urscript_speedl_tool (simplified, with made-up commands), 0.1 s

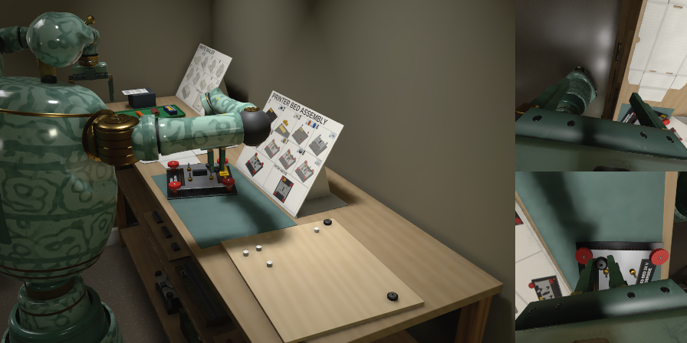R -123 628 1425, 0 100 -1, -91 -1 -41, 23. L -561 481 1671, 0 100 0, 94 0 34, 110. Base. Camera 720, 0 41 91, 100 -1 0

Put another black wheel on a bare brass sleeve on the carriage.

right: speedl(in_tool([-0.143, 0.000, 0.031, 0.00, 0.00, 0.00]), a=5)
right: rq_move(254)
left: speedl(in_tool([0.000, 0.000, 0.000, 0.00, 0.00, 0.00]), a=5)
left: rq_move(0)
set_base([0.000, 0.000, 0.00])
